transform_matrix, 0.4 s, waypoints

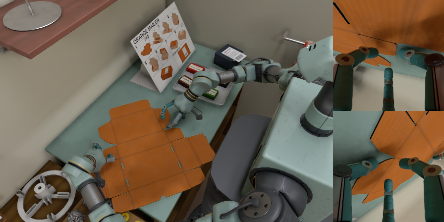R 486 -153 31, 37 53 -77, 44 63 64, 43, tips 0 -29 146, 26 15 147, -26 15 147. L 634 133 29, 28 -59 -76, 20 81 -55, 41, tips 0 28 146, 25 -14 146, -25 -14 146. Base. Camera 137 451 933, 33 -55 -76, -86 -51 -1
right matrix: -0.821 0.437 0.368 0.486 0.571 0.628 0.528 -0.153 0.000 0.644 -0.765 0.031; gripper: 0.043; thumb: 0.000 -0.029 0.146; index: 0.026 0.015 0.147; middle: -0.026 0.015 0.147
left matrix: -0.940 0.200 0.277 0.634 -0.002 0.808 -0.589 0.133 -0.342 -0.554 -0.759 0.029; gripper: 0.041; thumb: 0.000 0.028 0.146; index: 0.025 -0.014 0.146; middle: -0.025 -0.014 0.146
base: 0.000 0.000 0.000

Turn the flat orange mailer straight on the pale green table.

right matrix: -0.839 0.417 0.349 0.517 0.544 0.642 0.540 -0.151 0.001 0.643 -0.766 0.031; gripper: 0.044; thumb: 0.000 -0.031 0.147
left matrix: -0.950 0.182 0.252 0.612 -0.007 0.799 -0.602 0.143 -0.311 -0.574 -0.758 0.027; gripper: 0.043; thumb: 0.000 0.031 0.147; index: 0.025 -0.015 0.147; middle: -0.025 -0.015 0.147
